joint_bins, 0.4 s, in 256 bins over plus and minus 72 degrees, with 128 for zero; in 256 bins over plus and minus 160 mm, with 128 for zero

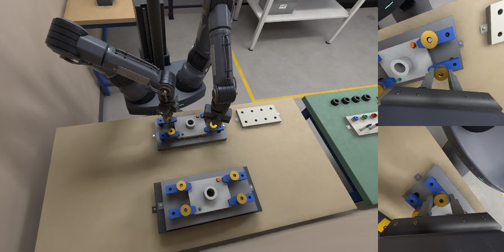R joints -2 25 43 120 -35 62 -160, 309 -49 102, -1 0 -100, -73 68 1, 41. L joints -51 29 -43 107 0 55 160, 418 133 103, 0 0 -100, 51 86 0, 33. Torso joints 513. Base. Camera 769 -155 833, -45 21 -87, 34 94 6

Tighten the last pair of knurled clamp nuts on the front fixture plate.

128 128 128 128 128 128 128 52 128 128 128 128 128 128 128 52 128 128 128 128
